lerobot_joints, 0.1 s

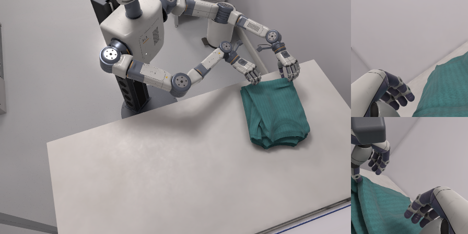R joints 73 -15 -89 67 0 -89 91, 644 182 125, 58 -8 -81, 81 -11 58, 40, tips 15 19 124, 21 74 126, 4 74 125, -13 74 122, -27 77 110. L joints 59 41 -49 59 108 -33 -50, 781 282 126, 48 -32 -81, -68 45 -58, 41, tips 15 -19 124, 21 -74 125, 4 -75 125, -13 -75 121, -28 -77 109. Torso joints 634. Base. Camera 810 -722 1333, -29 37 -89, 83 56 -4
{"right_j1.pos": 72.6, "right_j2.pos": -14.7, "right_j3.pos": -88.8, "right_j4.pos": 66.7, "right_j5.pos": -0.3, "right_j6.pos": -89.0, "right_j7.pos": 91.0, "right_grip.pos": 42, "right_thumb_x.pos": 14.8, "right_thumb_y.pos": 18.9, "right_thumb_z.pos": 124.3, "right_index_x.pos": 21.1, "right_index_y.pos": 74.3, "right_index_z.pos": 125.8, "right_middle_x.pos": 3.8, "right_middle_y.pos": 74.1, "right_middle_z.pos": 125.4, "right_ring_x.pos": -13.0, "right_ring_y.pos": 74.2, "right_ring_z.pos": 121.9, "right_little_x.pos": -27.3, "right_little_y.pos": 76.7, "right_little_z.pos": 109.5, "left_j1.pos": 59.3, "left_j2.pos": 41.1, "left_j3.pos": -48.7, "left_j4.pos": 59.5, "left_j5.pos": 108.0, "left_j6.pos": -32.8, "left_j7.pos": -50.2, "left_grip.pos": 42, "left_thumb_x.pos": 15.2, "left_thumb_y.pos": -19.0, "left_thumb_z.pos": 124.3, "left_index_x.pos": 20.7, "left_index_y.pos": -74.2, "left_index_z.pos": 124.9, "left_middle_x.pos": 3.6, "left_middle_y.pos": -74.9, "left_middle_z.pos": 125.1, "left_ring_x.pos": -12.6, "left_ring_y.pos": -74.8, "left_ring_z.pos": 121.5, "left_little_x.pos": -27.9, "left_little_y.pos": -77.2, "left_little_z.pos": 109.1, "t1.pos": 633.8, "forward.pos": 0.0, "left.pos": 0.0, "turn_left.pos": 0.0}

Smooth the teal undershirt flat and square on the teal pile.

{"right_j1.pos": 74.4, "right_j2.pos": -16.0, "right_j3.pos": -86.7, "right_j4.pos": 65.5, "right_j5.pos": 3.4, "right_j6.pos": -92.5, "right_j7.pos": 90.3, "right_grip.pos": 42, "right_thumb_x.pos": 14.7, "right_thumb_y.pos": 18.4, "right_thumb_z.pos": 124.1, "right_index_x.pos": 21.0, "right_index_y.pos": 75.0, "right_index_z.pos": 125.4, "right_middle_x.pos": 3.9, "right_middle_y.pos": 74.5, "right_middle_z.pos": 125.3, "right_ring_x.pos": -13.0, "right_ring_y.pos": 74.4, "right_ring_z.pos": 122.0, "right_little_x.pos": -28.0, "right_little_y.pos": 76.2, "right_little_z.pos": 109.2, "left_j1.pos": 63.2, "left_j2.pos": 40.5, "left_j3.pos": -50.9, "left_j4.pos": 57.3, "left_j5.pos": 106.1, "left_j6.pos": -36.2, "left_j7.pos": -47.6, "left_grip.pos": 43, "left_thumb_x.pos": 15.1, "left_thumb_y.pos": -18.9, "left_thumb_z.pos": 124.2, "left_index_x.pos": 20.7, "left_index_y.pos": -74.1, "left_index_z.pos": 124.9, "left_middle_x.pos": 4.2, "left_middle_y.pos": -74.8, "left_middle_z.pos": 125.1, "left_ring_x.pos": -13.0, "left_ring_y.pos": -74.6, "left_ring_z.pos": 121.8, "left_little_x.pos": -27.9, "left_little_y.pos": -77.3, "left_little_z.pos": 109.1, "t1.pos": 632.5, "forward.pos": 0.0, "left.pos": 0.0, "turn_left.pos": 0.0}
